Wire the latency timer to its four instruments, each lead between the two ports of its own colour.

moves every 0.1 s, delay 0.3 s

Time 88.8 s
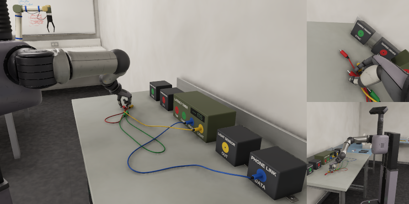C520 R460612558490597524592500540009t512524605i513554605m505536562r492534555e466538472

Ri500495500
Ri500495500
Rt500504499i500495499
R497502500t501511497i502489497m500500498r500500498
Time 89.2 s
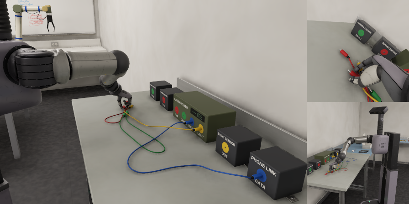C520 R461612558490597524592499540006t512526605i513554606m505536562r492534555e466539472

R495501503500499500500t502517493i503482493m500500497
R492500507500497500500t502519492i503480492r500500497
R489499511500494500500m500500497
R486499513501492501500t502518493r500500498
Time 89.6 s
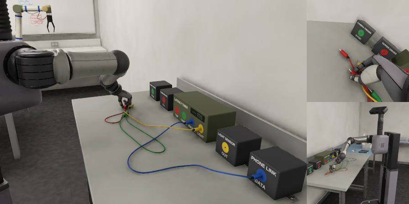C520 R460612558490597524592500540001t513531605i513551606m505536561r492534555e466539473

R483499515502489501500m500500497r500500498
R481499515503487502500r500500498e496507503
R480499516503486502500e495506503
R481499515503486502500m500500498r500500498
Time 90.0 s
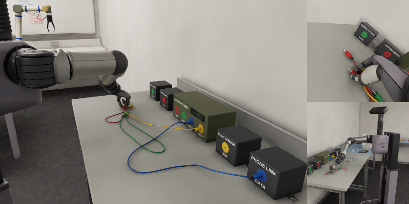C520 R457612561488596524589500546000t512531604i513551606m505537558r492534552e464539474

R483500513502489501500
R486501511501492501500t503514495i502486495
R491501507501495500500t501505499i501495499m500500501r500500501
Rt500499500i500501500
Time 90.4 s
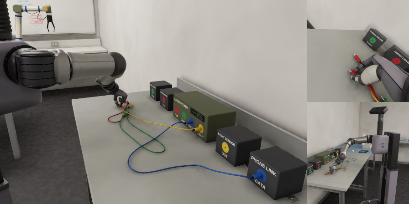C520 R451612566482595524581500559000t511531604i513551606m505537556r492534550e462541476

Rt500498500i500502500
Rt500497500i499503500
Rt501496500i500503500
hold
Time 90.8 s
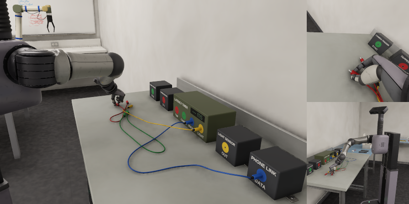C520 R448612568481595524577499564002t511530604i513552606m505537556r492534550e461541476

Rt500496500i500503499
Rt500496500
hold
R499498500i500499500
